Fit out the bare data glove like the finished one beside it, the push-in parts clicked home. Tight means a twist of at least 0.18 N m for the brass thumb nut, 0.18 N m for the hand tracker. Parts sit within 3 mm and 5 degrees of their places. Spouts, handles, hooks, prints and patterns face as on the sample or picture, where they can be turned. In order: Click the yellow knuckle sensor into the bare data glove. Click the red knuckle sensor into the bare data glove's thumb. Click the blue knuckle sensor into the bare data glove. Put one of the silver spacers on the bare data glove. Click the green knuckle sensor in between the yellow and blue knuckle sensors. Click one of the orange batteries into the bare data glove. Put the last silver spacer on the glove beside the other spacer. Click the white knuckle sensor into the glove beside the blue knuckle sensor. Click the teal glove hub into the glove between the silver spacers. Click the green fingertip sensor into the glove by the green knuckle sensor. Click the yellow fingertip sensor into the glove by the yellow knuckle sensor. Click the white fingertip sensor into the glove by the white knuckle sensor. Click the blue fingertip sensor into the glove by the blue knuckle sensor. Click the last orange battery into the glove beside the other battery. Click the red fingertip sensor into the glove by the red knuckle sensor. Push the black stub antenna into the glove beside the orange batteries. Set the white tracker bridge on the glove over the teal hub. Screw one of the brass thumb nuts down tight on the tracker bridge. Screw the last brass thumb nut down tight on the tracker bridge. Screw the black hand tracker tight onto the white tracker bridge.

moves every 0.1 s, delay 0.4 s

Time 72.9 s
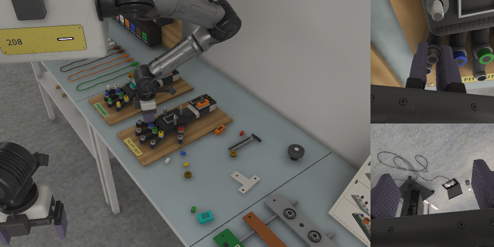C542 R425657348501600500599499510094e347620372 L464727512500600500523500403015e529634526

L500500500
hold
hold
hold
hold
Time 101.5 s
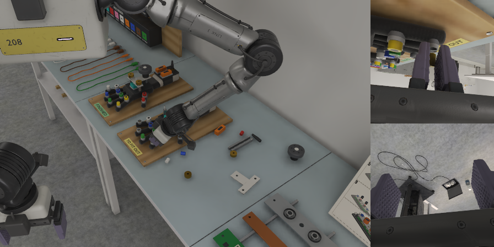C542 R425657348500600500599500510094e347620372 L472725481451582530447500415011e552629467

L498509501
L498509501
L497511502
L497511502
L497510502499501498500
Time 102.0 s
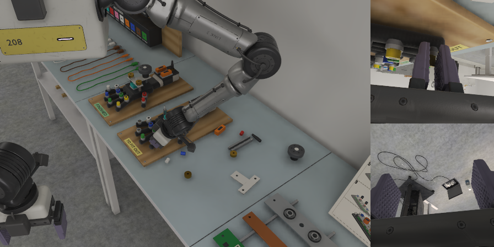C542 R425657348501600500599499510094e347620372 L472728481451581530447500415011e550631466

L498506501
L499502500
hold
L499501500
hold
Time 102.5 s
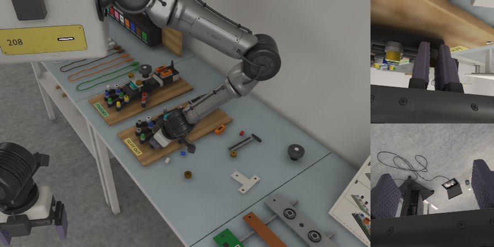C542 R425657348501600500599499510094e347620372 L472728481450581531447500415011e550631465

hold
L500500500
L500499500
hold
hold
hold
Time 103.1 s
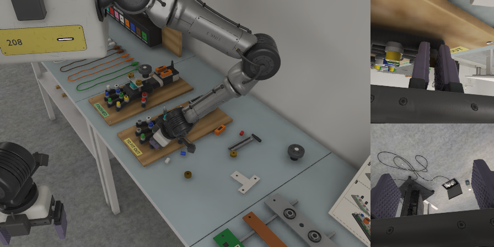C542 R425657348501600500599499510094e347620372 L472728481451582531447500415011e550631466

L500499500500500500510
L500499500500500500509
hold
hold
hold
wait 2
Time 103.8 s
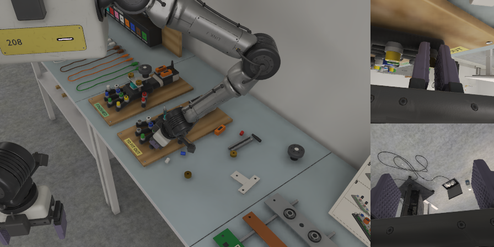C542 R425657348500600500599500510094e347620372 L472728481451582530447500415011e550631466

hold
L501488500500501500500
L502477499499505498500
L507480495495519494500
L511492490490534489507
L512502486486543488500
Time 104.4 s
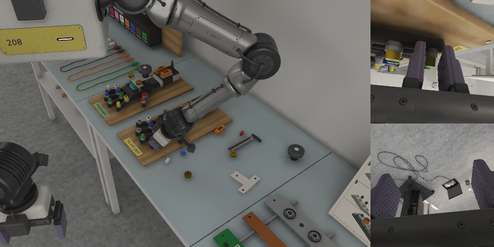C542 R425657348500600500599500510094e347620372 L472727481451582531447500415020e551630466

L513507485483545489500
L514510484482546492500
L513510483481546495500
L511510482480544498500
L509510484481541500500e497504492
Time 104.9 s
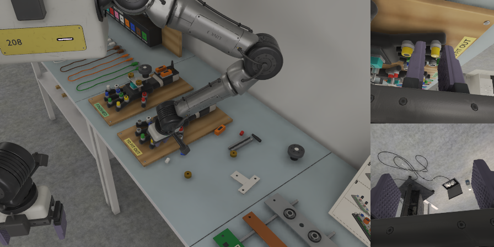C542 R425657348500600500599500510094e347620372 L476722477480592534413499450021e551629463

L507512488486533502500
L504514491491522502500
L502510496495511501500
hold
L500500500
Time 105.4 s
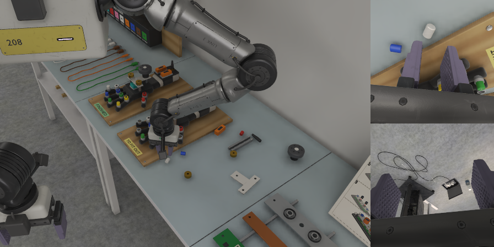C542 R425657348500600500599500510094e347620372 L482728468501600504404500529027e547634456

hold
hold
hold
L498500496500501500495
L497500492500502500500
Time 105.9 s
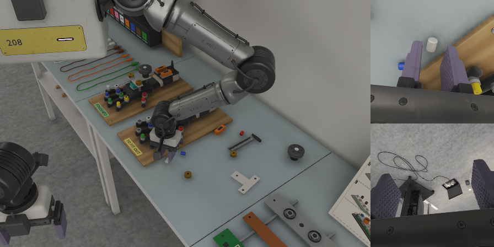C542 R425657348500600500599500510094e347620372 L483731467500600500408500539027e547635456

L497500492
hold
hold
hold
hold
hold
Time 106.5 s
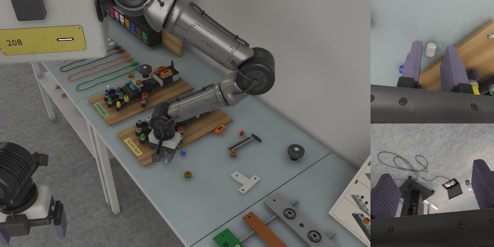C542 R425657348500600500599500510094e347620372 L482731465500600500408500540022e546635454

L500507500
L500514500500499500500
L499518500
L499516500500499500500
L500510500
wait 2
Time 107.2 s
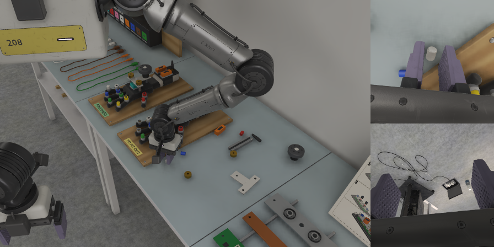C542 R425657348500600500599500510094e347620372 L482734465500600500408500539022e545638454

L500500500500500501478
hold
L500500500500500500500
hold
hold
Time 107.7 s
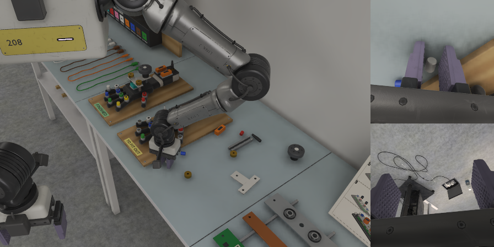C542 R425657348500600500599500510094e347620372 L482738465500600500408500539022e544639454

hold
hold
hold
L505490503500502500500
L513481506500504500500e514481513
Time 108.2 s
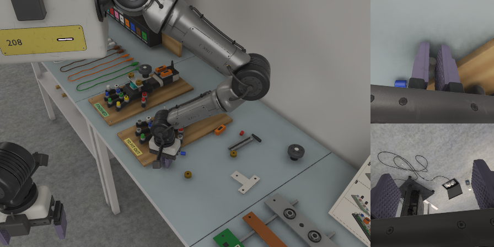C542 R425657348500600500599500510094e347620372 L482738465500600500408500539011e544639454

L532481514500510500500e522469524
L548488521500516500500e524462532
L556495525500520500500e522461533
L554501523500519500500
L539510517500514500500
L523516509500508500500
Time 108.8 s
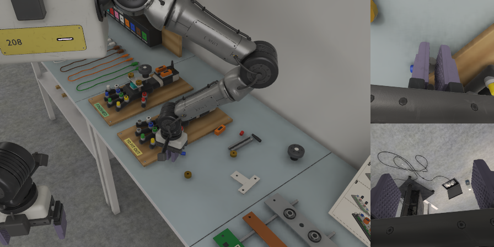C542 R425657348500600500599500510094e347620372 L493731470500600500414500551011e551628462

L508516503
L502512501
L500506500
L500503500
hold
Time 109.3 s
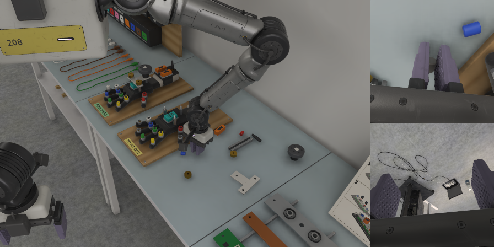C542 R425657348500600500599500510094e347620372 L510736477499600500427500568011e555621468

hold
hold
L500500500500500500515
hold
hold
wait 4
